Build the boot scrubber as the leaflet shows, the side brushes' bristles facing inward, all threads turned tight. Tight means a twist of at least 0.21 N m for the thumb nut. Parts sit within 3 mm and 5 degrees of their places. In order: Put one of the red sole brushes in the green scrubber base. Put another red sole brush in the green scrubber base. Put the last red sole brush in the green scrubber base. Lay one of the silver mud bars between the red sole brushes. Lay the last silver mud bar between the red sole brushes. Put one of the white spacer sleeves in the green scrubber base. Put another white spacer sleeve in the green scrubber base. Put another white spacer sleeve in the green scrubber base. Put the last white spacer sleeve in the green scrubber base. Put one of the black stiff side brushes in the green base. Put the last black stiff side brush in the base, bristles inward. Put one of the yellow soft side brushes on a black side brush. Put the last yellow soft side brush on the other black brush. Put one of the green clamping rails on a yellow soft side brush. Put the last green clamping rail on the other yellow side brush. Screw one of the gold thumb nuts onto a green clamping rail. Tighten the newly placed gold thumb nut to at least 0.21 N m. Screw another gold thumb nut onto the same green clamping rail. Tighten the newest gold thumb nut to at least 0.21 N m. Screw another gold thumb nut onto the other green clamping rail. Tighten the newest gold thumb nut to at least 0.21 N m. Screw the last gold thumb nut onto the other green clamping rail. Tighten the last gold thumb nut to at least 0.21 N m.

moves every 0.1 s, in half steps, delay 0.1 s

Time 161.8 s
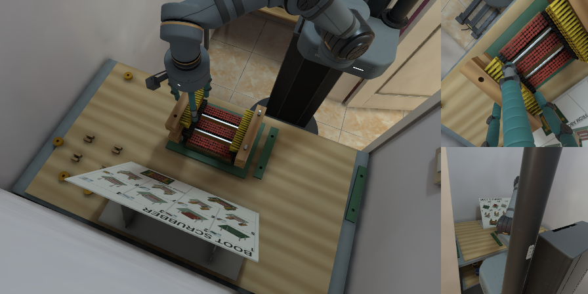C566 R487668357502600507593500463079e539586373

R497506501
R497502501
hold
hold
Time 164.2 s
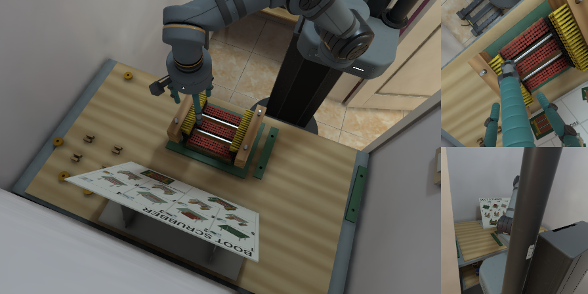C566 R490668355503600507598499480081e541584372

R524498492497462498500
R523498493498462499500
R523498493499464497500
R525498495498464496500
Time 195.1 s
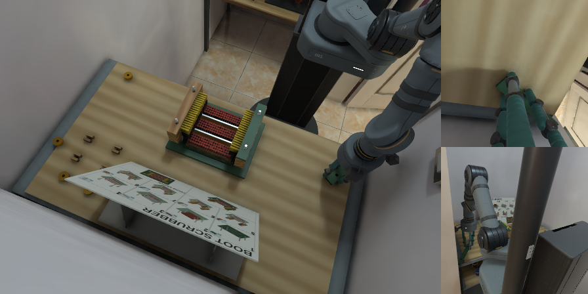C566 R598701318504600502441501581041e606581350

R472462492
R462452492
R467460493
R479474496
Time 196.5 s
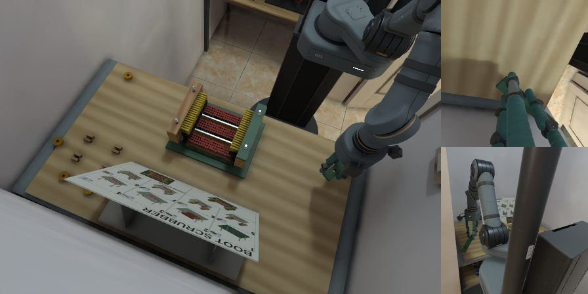C566 R589681317504600502441501581041e603572360

R437424517501492498500
R418446521501488498500
R402466523502486501500
R397482524502486501500
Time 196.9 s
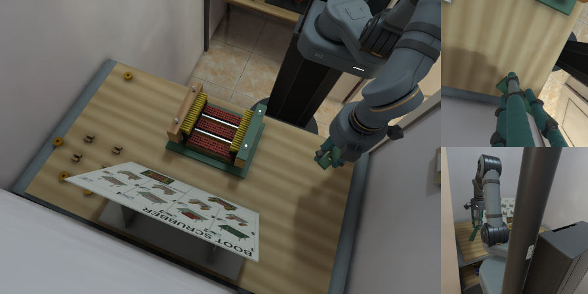C566 R574667320505600502435501576041e596569365

R396490526502486501500
R396492526500484500500
R396492526500484500500
R396492526502486501500
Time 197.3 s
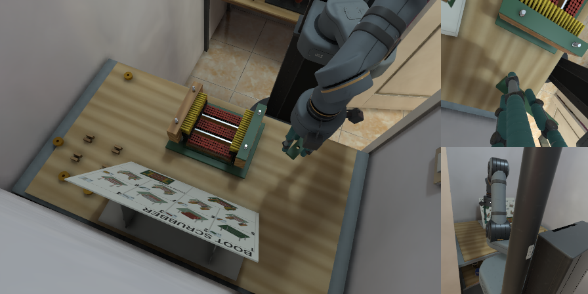C566 R551664326504600503426501568041e582570366

R396492526502486501500
R396492526500484500500
R396492526500484500500
R397492524500486500500
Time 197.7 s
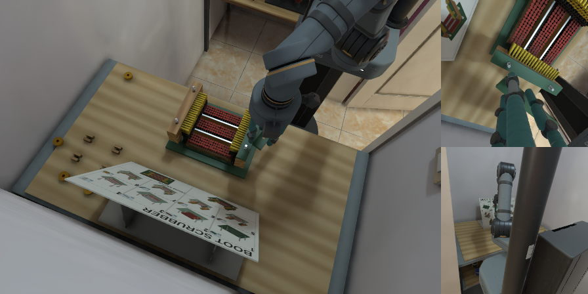C566 R528663331503600504419500558041e566573366

R397492524499486502500
R396492526499486502500
R395492527500486500500
R396492526500484500500
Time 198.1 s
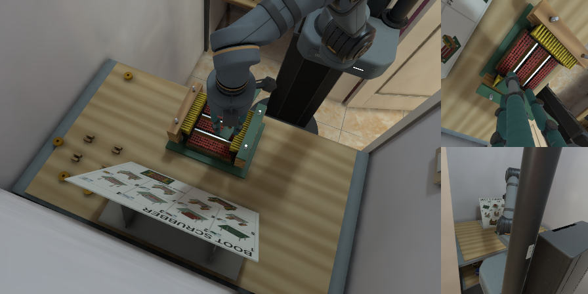C566 R505661337503600505413500549041e548579367

R397494524499484502500
R408502522501488503500
R422512519501490503500
R453522510499492502500
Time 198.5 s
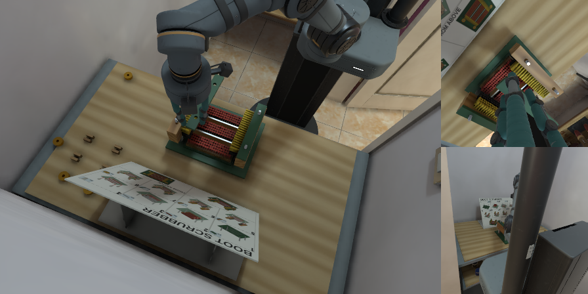C566 R483660342502600506408500539041e530588369

R483524504
R500514500
hold
hold
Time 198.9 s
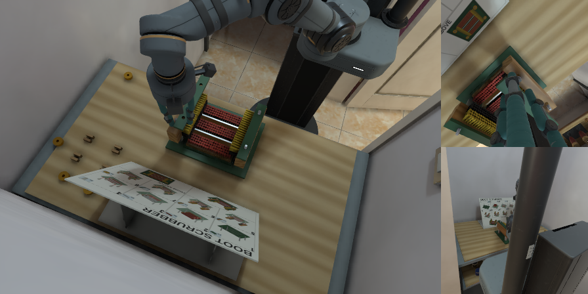C566 R479664343501600505407499537041e529589369

R500500500
R499500502
R485500505
R471502508
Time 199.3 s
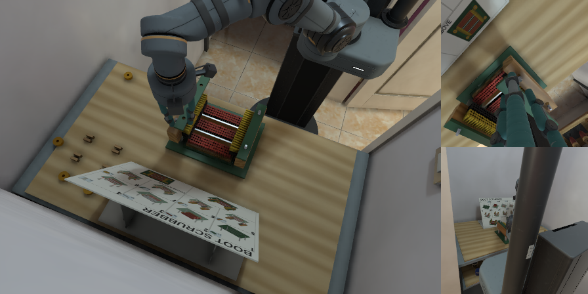C566 R479664343501600505407499537041e528590369

R471504508
R480506506
R492504502
R499504502
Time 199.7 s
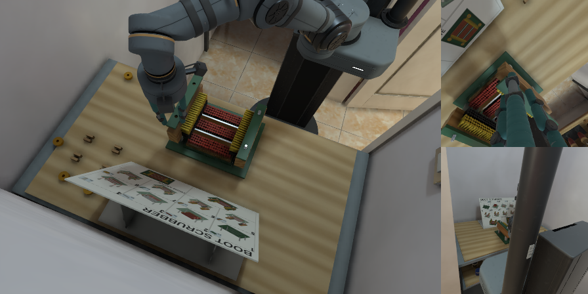C566 R473666345501600505407499537041e523593370

R500510500
R500516500
R499516502
R496514502
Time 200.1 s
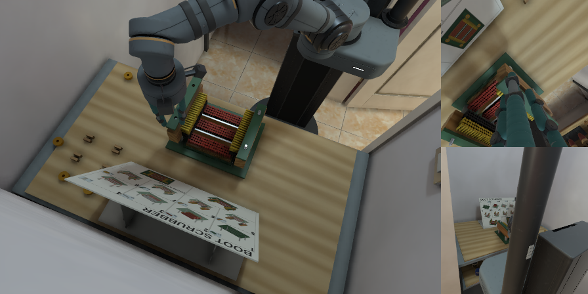C566 R473668345501600505407499537041e523594370

R496512502
R497510501
R500506500
R502502501
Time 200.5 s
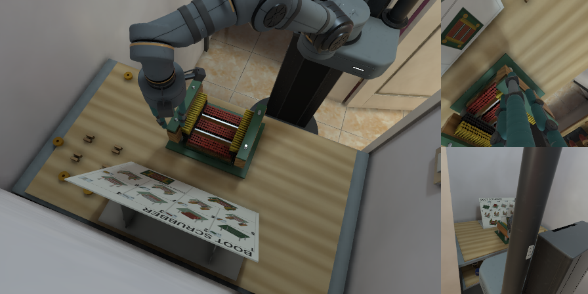C566 R473670344501600505407499537041e523594370

R504504500
R506504499
R503506499
R499504502
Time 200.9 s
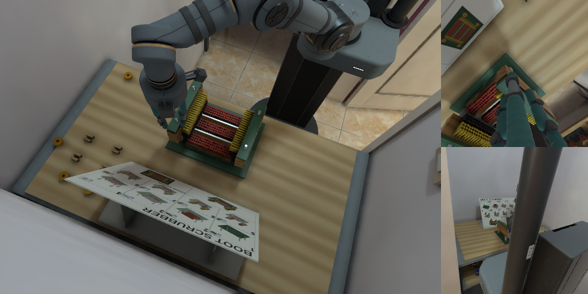C566 R474671345501600505407499537041e524594370

R497506501
R499506502
R500504500
hold
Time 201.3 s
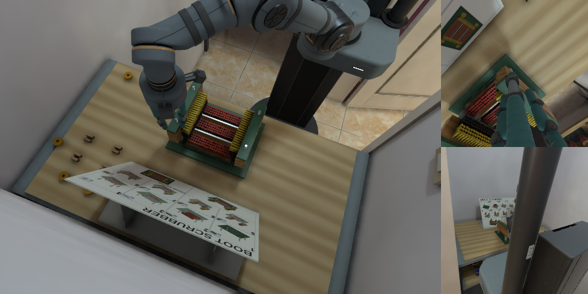C566 R473672345501600505407499537041e524594370

hold
R500500500501500498515
hold
R500502500500500500500
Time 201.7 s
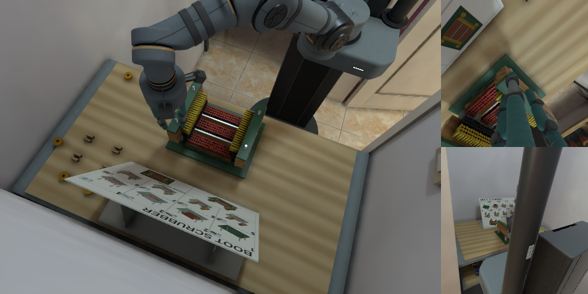C566 R473672345502600505407500537045e523595370

R500500500
hold
hold
hold
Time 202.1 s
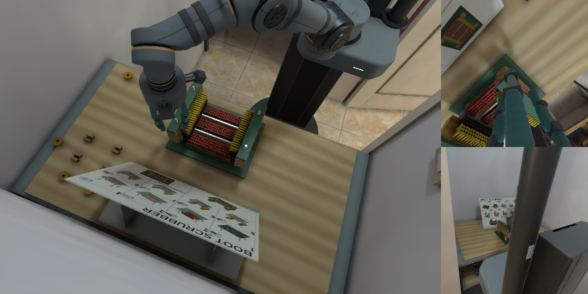C566 R473672345501600505407500537056e523594370

hold
R500486500
R506470502
R531458503e535470501
R563456505
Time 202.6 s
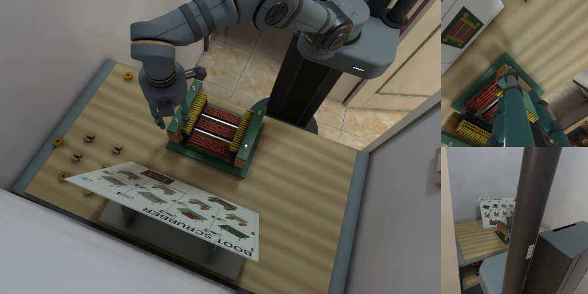C566 R476667345501600505407500537056e526591370

R587460506
R588470507
R568480505
R543488504
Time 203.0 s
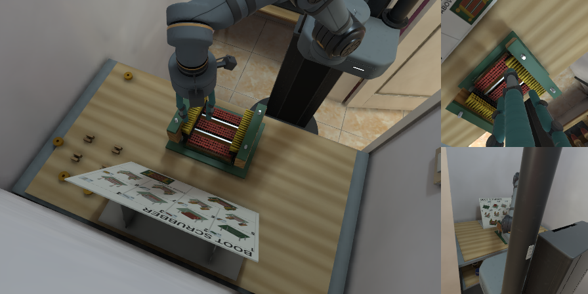C566 R494660346500600504407499537056e543579371

R519496503
hold
hold
hold
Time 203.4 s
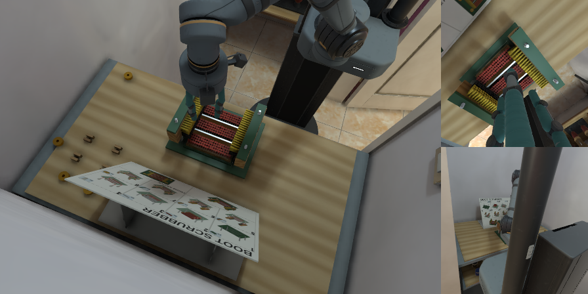C566 R496659347501600505407499537056e545578372

B500497500
B500489500
B500479500
B500468500
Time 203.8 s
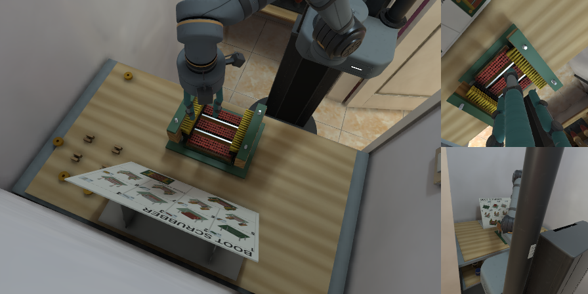C566 R490659349501600505407499537056e541578373

B500458500
B500449500
B499443500
B499439499
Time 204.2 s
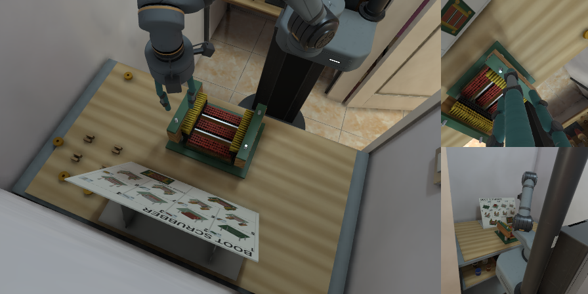C566 R471660356501600505407499537056e521578381

B500436499
B500435500
B500436500
B500439500
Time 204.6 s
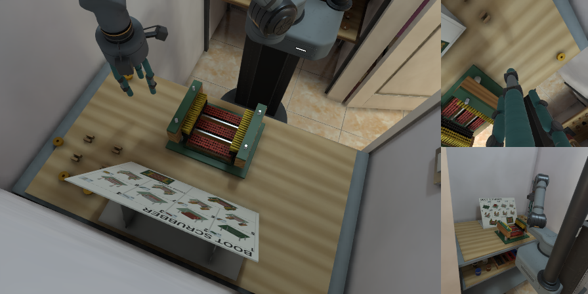C566 R441660368502600505407500537056e494578392

B500444500
B500451500
B500460500
B500469500
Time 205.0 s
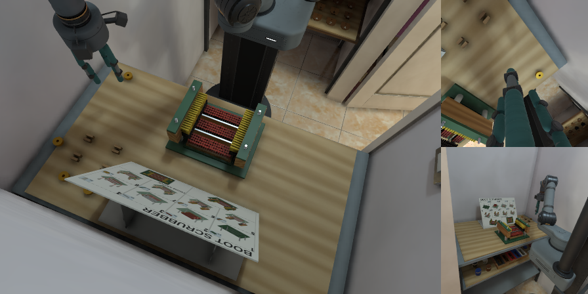C566 R423660375502600505407500537056e473578400

B500482500
hold
hold
hold
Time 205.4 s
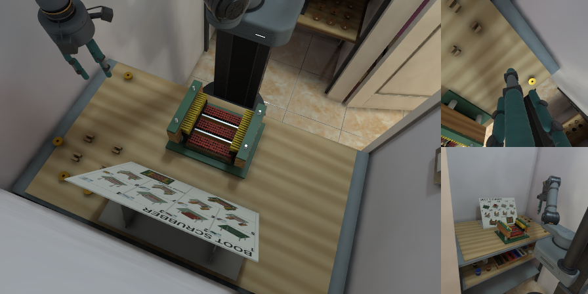C566 R420659377502600505407500537056e469578402

hold
hold
hold
hold
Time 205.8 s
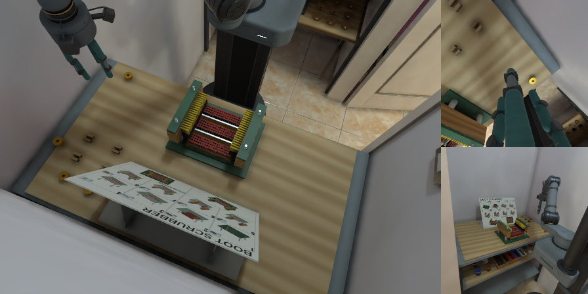C566 R420660377501600505407500537056e469578402

hold
hold
R501508506500496500495
R503516514500490500500
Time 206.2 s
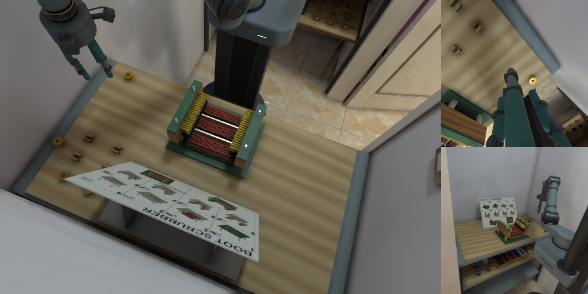C566 R420660377501600505407499536056e469578402

R507530526498482499500
R510544537497474498500
R511554545496470500500
R514558549497466501500
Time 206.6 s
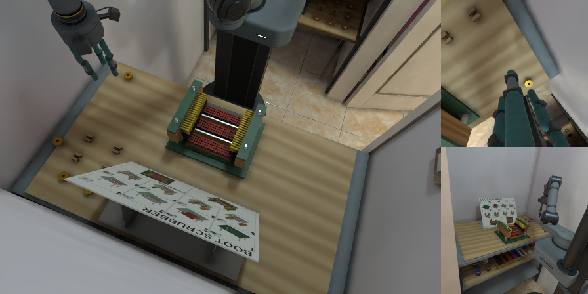C566 R421669385501600503402500519051e471576405

R514560552498464499500
R513560551498466499500
R511560550497466501500
R512558548497466501500
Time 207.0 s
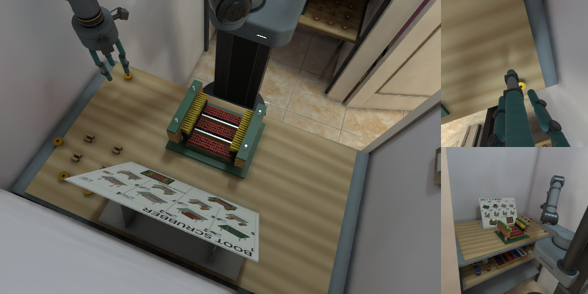C566 R424683396500600501400500492051e470576410

R511554545498468499500
R509548541498472499500
R507534530499480502500
R505520518499488502500
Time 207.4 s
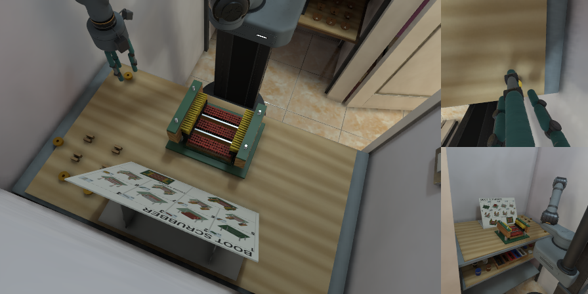C566 R426694405500600500404500471051e466577414

R505508508
hold
hold
R500500500
R498502499
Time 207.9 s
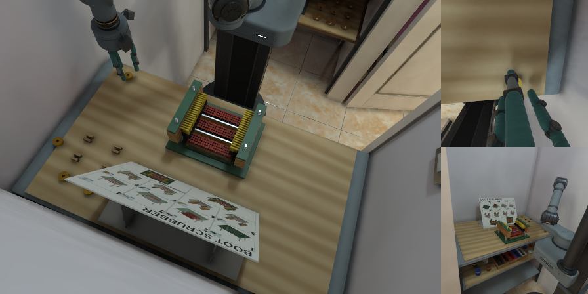C566 R426695406500600500405500469051e465578414

R497514498
R494528498501500498500
R496532500
R498528499
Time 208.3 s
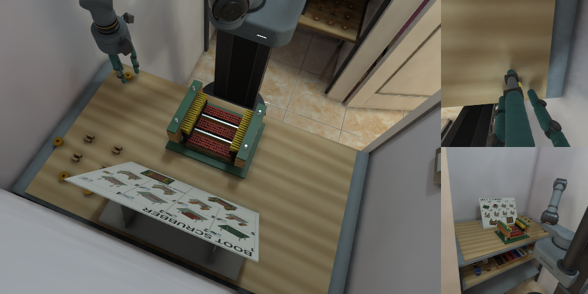C566 R425700406501600500405501469051e462581413

R502514501
R502504501
R500500500
R500500500500500500466
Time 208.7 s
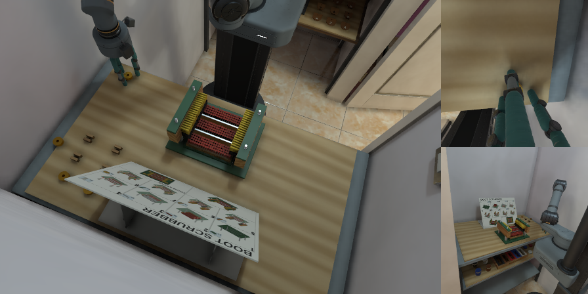C566 R425702406500600500405501469051e461582413

hold
R500500500
hold
hold
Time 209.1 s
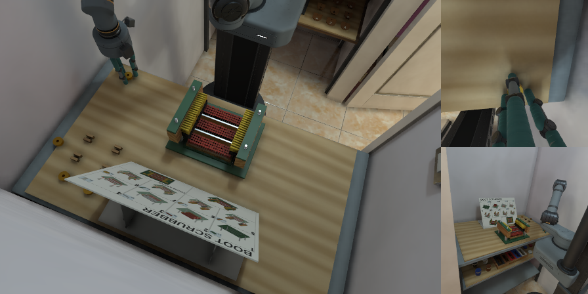C566 R425702406500600500405501469028e461582413

hold
hold
hold
hold
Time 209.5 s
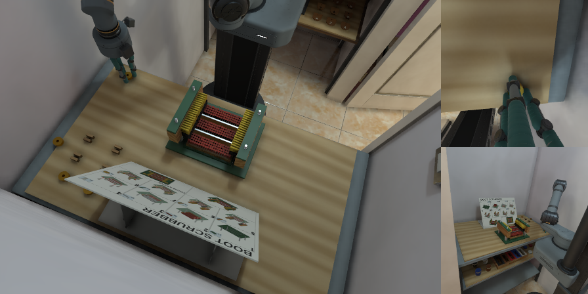C566 R425702406500600500405501469027e461582413

hold
R500486500
R505470496500498500500
R527456484500488500500
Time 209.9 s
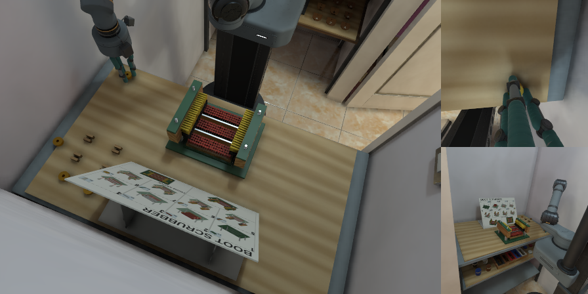C566 R426698405500600500405500469027e463580413

R550448470500478500500
R568446460500472500500
R580448454501468498500
R583450451501466498500
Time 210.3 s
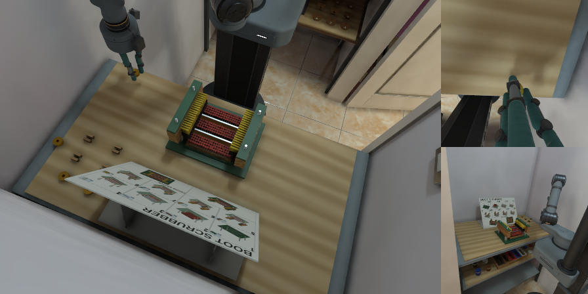C566 R440687397499600500413499450027e479571411

R583452451501466498500
R583452451499466497500
R583450451499466497500
R582450453499466497500
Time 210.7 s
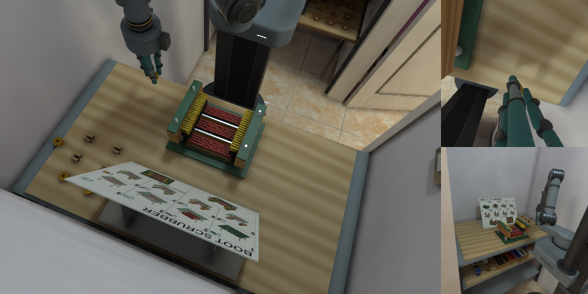C566 R461674385499600500432500427027e498565410

R581452452500466500500e577490502
R582452450500466500500
R582452450501466498500
R575462453499468497500
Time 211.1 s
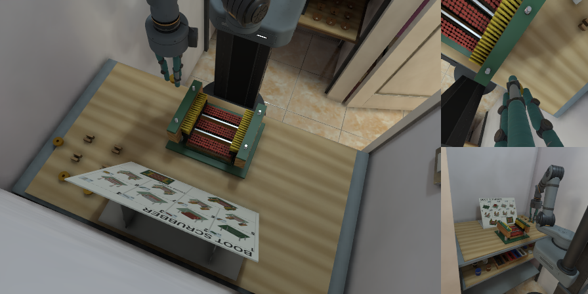C566 R479664375499600500453500412027e515563411

R564478460499472497500
R539502475498482499500
R514520490
R500516500
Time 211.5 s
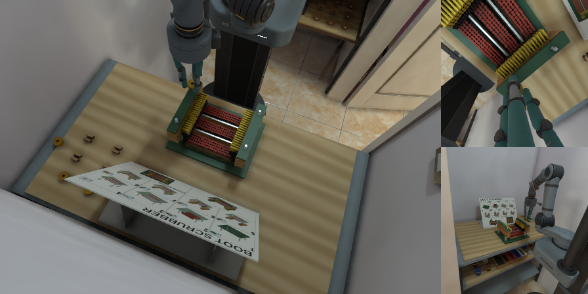C566 R486664370499600500463500407027e519563411

R497506501
hold
hold
R502500508
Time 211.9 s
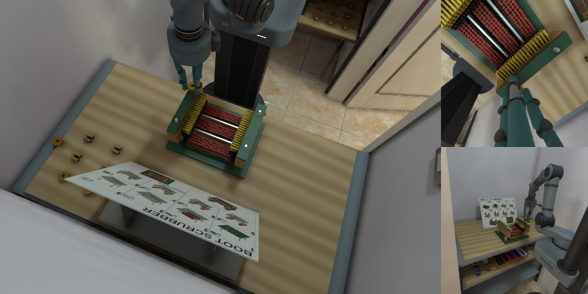C566 R486665370500600499463499407027e518563411

R502502515
R502504515
R502504511
R500504504
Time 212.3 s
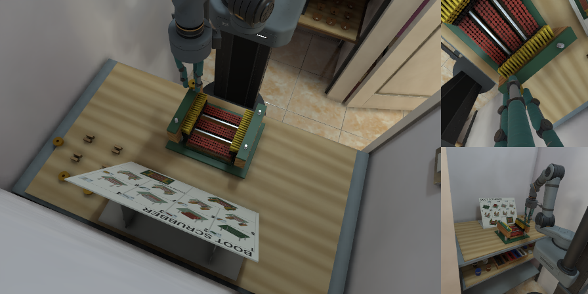C566 R487666373500600499463499407027e519563413

R500506500
R500512500
R502516501
R500514500500500500500
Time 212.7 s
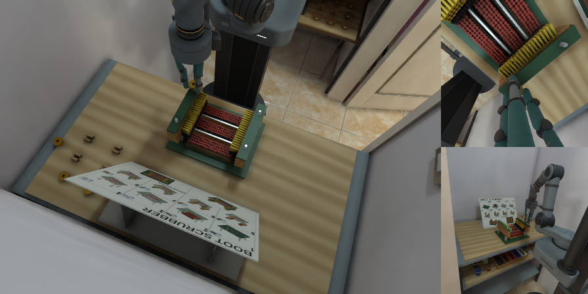C566 R487669373500600500463500407027e519563411

R500512500
hold
hold
R501506498500544500500
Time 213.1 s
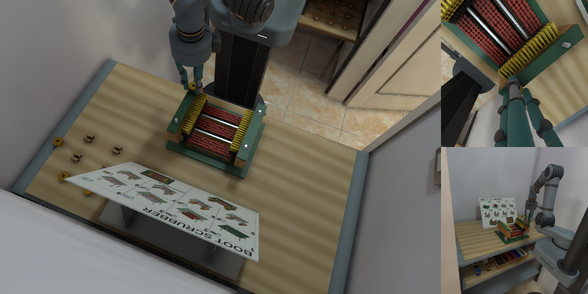C566 R487669373500600500463500407027e518563411

R501506498500588500500
R501506498500604500500
R501506498500606500500
R501506498500606500500
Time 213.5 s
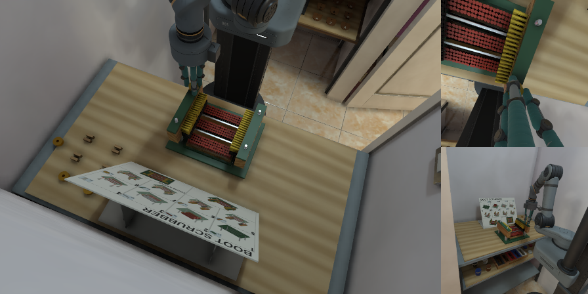C566 R487669373500600500411500455027e519564410

R499506497500606500500
R499506497502606501500
R498506499502606501500
R498506499500606500500
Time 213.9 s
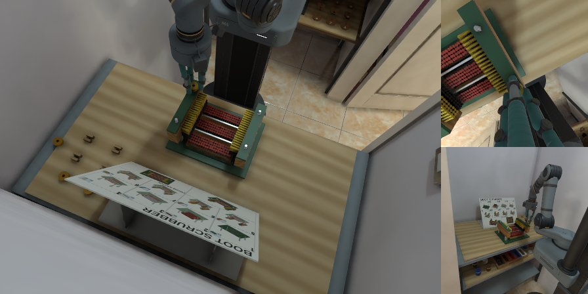C566 R487669373500600499406501533027e521564409

R498506499502606501500
R498506499502606501500
R500506500500606500500
R500506500500606500500
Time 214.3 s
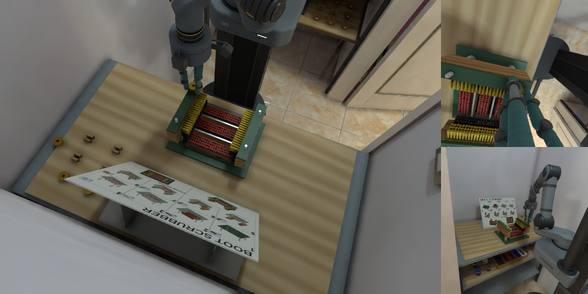C566 R487669373500600499458501591027e522564409

R500506500502606501500
R500506500502606501500
R500506500500606500500
R500506500500606500500
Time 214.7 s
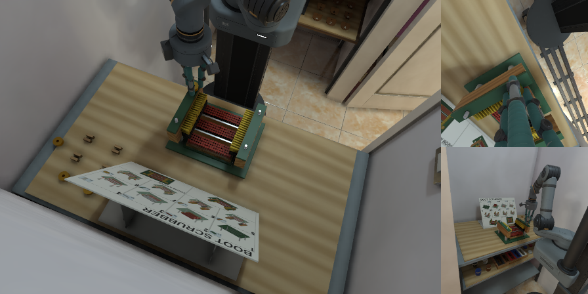C566 R487669373500600499536501593027e523565408

R500506500502606501500
R500506500502606501500
R500506500500606500500
R500506500500606500500
